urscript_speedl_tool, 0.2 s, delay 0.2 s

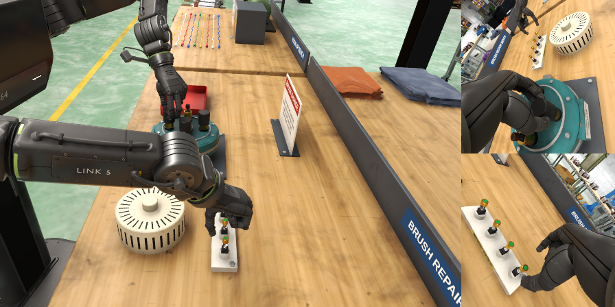R 27 462 441, 0 100 0, 91 0 42, 30, tips 13 10 105, 12 69 105, 5 37 62, -9 33 56, -18 33 50. L -133 421 796, -1 100 2, -62 -2 78, 25, tips 10 -21 104, 20 -58 105, 5 -58 105, -8 -35 48, -18 -34 44. Base. Camera 1435, 4 56 83, 100 -7 0

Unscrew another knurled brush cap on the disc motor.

speedl(in_tool([0.000, 0.000, 0.000, 0.00, 0.00, 0.00]), a=5) # right
rq_move(158) # right
set_thumb([0.000, 0.000, 0.000]) # right
set_index([0.000, 0.000, 0.000]) # right
set_middle([0.000, 0.000, 0.000]) # right
set_ring([0.000, 0.000, 0.000]) # right
set_little([0.000, 0.000, 0.000]) # right
speedl(in_tool([0.000, 0.000, 0.000, 0.00, 0.01, -2.08]), a=5) # left
rq_move(230) # left
set_thumb([0.006, -0.046, -0.022]) # left
set_index([-0.005, 0.026, -0.012]) # left
set_middle([-0.003, 0.024, -0.012]) # left
set_ring([0.002, -0.003, -0.007]) # left
set_little([-0.003, -0.005, 0.001]) # left
set_base([0.000, 0.000, 0.00])
